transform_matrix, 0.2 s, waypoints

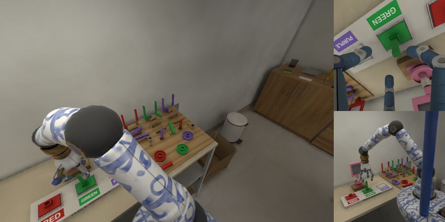R 487 229 1005, 2 -3 -100, 87 50 0, 67, tips 0 -42 147, 36 20 147, -36 20 147. Base. Camera 9 101 1618, 62 -45 -65, -59 -81 0
matrix: -0.499 0.866 0.024 0.487 0.865 0.500 -0.033 0.229 -0.041 0.004 -0.999 1.005; gripper: 0.067; thumb: 0.000 -0.042 0.147; index: 0.036 0.020 0.147; middle: -0.036 0.020 0.147
base: 0.000 0.000 0.000

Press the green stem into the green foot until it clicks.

matrix: -0.500 0.866 0.014 0.487 0.866 0.500 -0.018 0.213 -0.022 0.003 -1.000 1.004; gripper: 0.068; index: 0.037 0.021 0.147; middle: -0.037 0.021 0.147
